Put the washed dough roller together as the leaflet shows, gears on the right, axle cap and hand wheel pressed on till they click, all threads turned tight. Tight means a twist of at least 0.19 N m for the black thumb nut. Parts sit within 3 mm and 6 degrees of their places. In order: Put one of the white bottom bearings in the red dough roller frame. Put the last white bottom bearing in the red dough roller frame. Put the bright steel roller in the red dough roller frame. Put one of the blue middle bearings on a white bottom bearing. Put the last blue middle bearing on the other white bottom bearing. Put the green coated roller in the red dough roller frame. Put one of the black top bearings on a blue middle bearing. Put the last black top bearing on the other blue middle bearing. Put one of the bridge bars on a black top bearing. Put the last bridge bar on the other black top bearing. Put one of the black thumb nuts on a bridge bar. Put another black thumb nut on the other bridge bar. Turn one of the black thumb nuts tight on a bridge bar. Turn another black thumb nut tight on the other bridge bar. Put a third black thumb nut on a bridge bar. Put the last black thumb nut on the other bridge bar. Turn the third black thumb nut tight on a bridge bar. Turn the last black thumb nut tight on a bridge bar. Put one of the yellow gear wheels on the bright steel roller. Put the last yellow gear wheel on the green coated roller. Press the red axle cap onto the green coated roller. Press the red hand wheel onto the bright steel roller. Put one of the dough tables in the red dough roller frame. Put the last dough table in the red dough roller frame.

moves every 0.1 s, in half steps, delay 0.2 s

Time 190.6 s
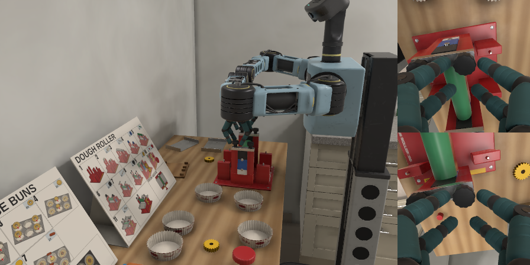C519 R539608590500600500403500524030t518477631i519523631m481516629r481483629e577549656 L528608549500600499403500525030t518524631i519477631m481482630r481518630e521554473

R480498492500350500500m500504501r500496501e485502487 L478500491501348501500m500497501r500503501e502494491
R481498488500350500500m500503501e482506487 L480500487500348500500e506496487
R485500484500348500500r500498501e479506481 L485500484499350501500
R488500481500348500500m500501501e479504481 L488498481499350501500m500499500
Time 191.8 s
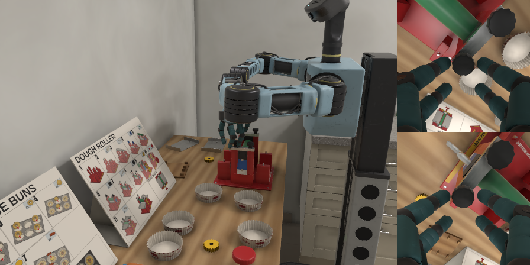C519 R534608583500600500559500419030t518477631i519524631m481523631r481477631e571550650 L523608542500600500559500419029t518523631i519477631m481477631r481522631e523553465

R524498492500350500500 L525498490500350500500
R524498495500358500500 L524500495500356500500
R518498498500396500500 L518500498500394500500e500496503
R511500499500438500500 L511500499500438500500
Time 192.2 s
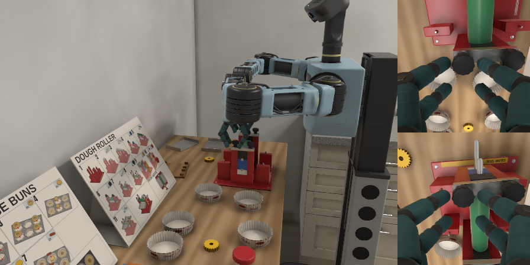C519 R537608581500600500599500487030t518477631i519524631m481523631r481477631e570551650 L526608540500600500599500487029t518523631i519477631m481477631r481522631e524553464

hold
hold
hold
hold
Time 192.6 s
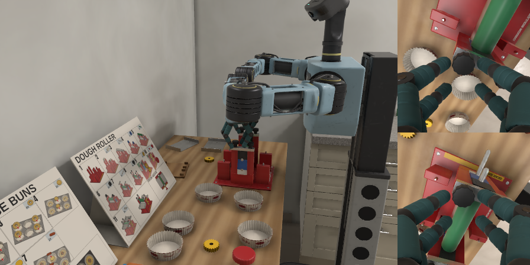C519 R538608581500600500599500514030t518477631i519524631m481523631r481477631e571551650 L527608540500600500599500514029t518523631i519477631m481477631r481522631e524552464

R504500498500494500500t500505500i500494500m500495500r500505500 L504498498499492501500t500494500i500506500m500505500r500495500
R506500500500488500500 L504498498499486501500
R506500500500488500500t500505500m500495500r500505500 Lm500505500
R503498500500498500500t500505498i500491497m500491497r500509497 L501500499500498500500t500497499i500506498m500504499r500496499
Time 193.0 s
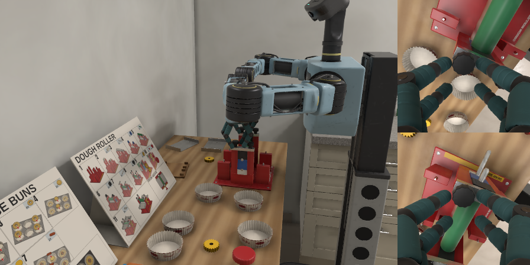C519 R539608581500600500599500516024t518480631i519520631m481520631r481480631e571552650 L528608540500600500599500517023t518519631i519480632m481480631r481519631e524552464

R496498499500542500500t500511496i500483493m500484494r500516494 L496500499500542500500t500492497i500514495m500511496r500489496
R487498499500588500500t500513495i500480491m500482492r500517492e497494497 L487500499500588500500t500489495i500517493m500514494r500486494
R482498502500624500500t500511496i500483493m500489495r500510495e497492494 L482498502500624500500t500491497i500513495m500509497r500491497e497502506
R480498507500642500500i500484494m500495498r500505498e498492496 L480498507500642500500i500513495e496500507
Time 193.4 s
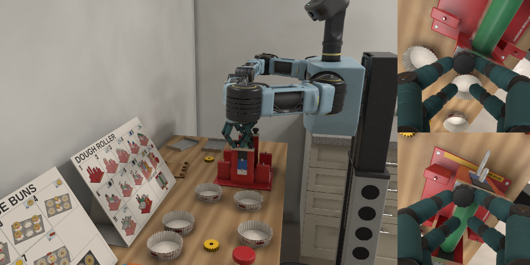C519 R538608581500600500600500502019t518482630i519517631m481506627r481493627e570552650 L527608540500600499600500502020t518518631i519482631m481490628r481510628e524552464

R482498511501648501500t501510497i500486495m500498500r500502500e500496500 L482498511500648500500t500493498i500512496m500499501r500501501e496496510
R484498515501650501500t501509497i500487495m500499500e501496501 L484498515500650500500i500510497m500498501r500502501
R488498519501650501500i500488496m500499500r500501500e504498504 L488498519499650499500t500494499i500509498m500496502r500504502
R491498522500652500500t500508498i500489496m500500501r500500501e509494508 L494498522499652499500t500495499i500508498m500495502r500504502
